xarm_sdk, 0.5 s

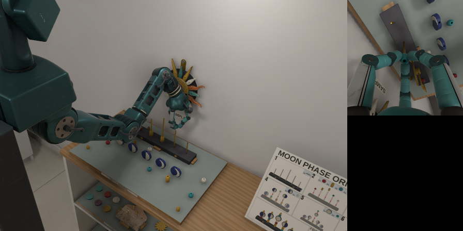R 608 -104 175, -7 -7 -99, -52 86 -3, 14, tips 0 -16 152, 12 7 152, -13 8 151. Base. Camera -302 -552 952, 72 37 -58, 50 -86 8
arm.set_servo_cartesian([608.1, -104.0, 174.9, -178.5, -5.8, -149.0])
arm.set_gripper_position(80)
arm.move_thumb(0.0, -16.1, 151.7)
arm.move_index(12.3, 7.1, 151.5)
arm.move_middle(-13.4, 7.7, 151.1)
base.move(0.0, 0.0, 0.0)

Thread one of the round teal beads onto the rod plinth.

arm.set_servo_cartesian([608.1, -103.3, 162.2, -178.5, -6.2, -149.1])
arm.set_gripper_position(3)
arm.move_thumb(0.0, -3.1, 145.6)
arm.move_index(0.2, -2.9, 144.5)
arm.move_middle(-1.4, -1.3, 144.1)
